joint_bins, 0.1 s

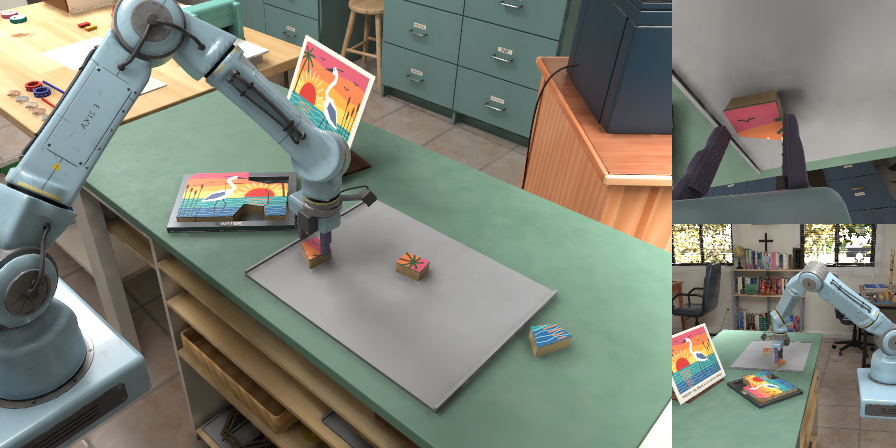R joints -12 47 -42 106 31 52 119, 542 -144 46, 0 0 -100, -13 -99 0, 56. Torso joints 462. Base. Camera -91 -781 754, 58 56 -59, 69 -73 -1

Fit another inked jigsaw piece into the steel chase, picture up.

128 129 128 128 129 127 128 198 128 128 128 128
